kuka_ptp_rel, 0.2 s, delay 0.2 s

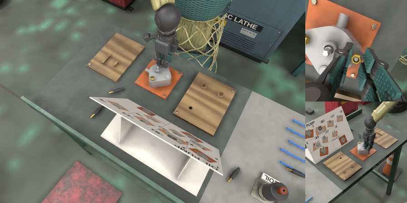R joints 150 10 27 117 148 43 146, 622 -64 80, 0 -1 -100, -98 20 0, 21. Torso joints 526. Camera 1184 45 824, -43 -12 -89, -27 96 0

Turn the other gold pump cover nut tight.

PTP_REL {A1 -1.30, A2 3.52, A3 3.26, A4 -0.24, A5 -4.97, A6 3.27, A7 -8.84}
